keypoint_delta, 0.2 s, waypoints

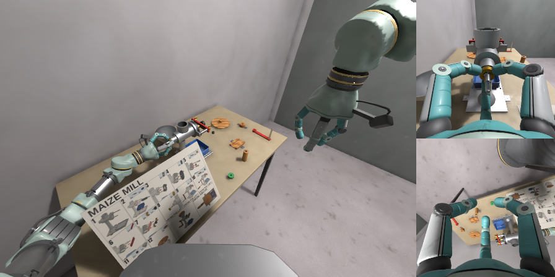R 272 271 311, -1 100 0, -100 -1 8, 38, tips 0 -27 146, 24 13 147, -24 14 146. L -183 499 574, 72 1 70, 61 -50 -62, 22, tips 0 21 132, 15 -8 132, -17 -9 132. Base. Camera 1468, 0 65 76, 100 0 0

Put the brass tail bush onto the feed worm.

R500500500495500501504500500t500500500i500500500m500500500 L503500502502497498496502503t500503500i503498500m497499500 B500500500
